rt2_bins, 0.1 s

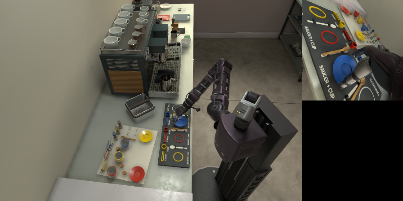R 188 -382 17, 1 0 -100, 99 12 1, 81, tips 12 -9 104, 19 88 105, 5 89 105, -8 34 57, -18 33 52. Base. Camera 539 436 1208, -12 -66 -74, -96 27 -8

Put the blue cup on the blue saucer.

0 116 120 129 129 130 128 12 128 128 128 128 128 128 128 127 128 128 128 128 128 128 128 128 128 128
